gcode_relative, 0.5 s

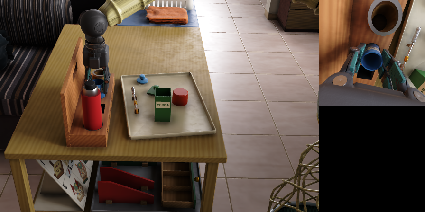R 924 15 92, 0 -1 -100, -98 -18 0, 42. Camera 502 1185 838, 14 -82 -56, -98 -19 3

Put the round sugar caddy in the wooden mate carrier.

G91 G1 X-0.4 Y-0.6 Z-9.0 A0.0 B0.0 C0.0 S38.0
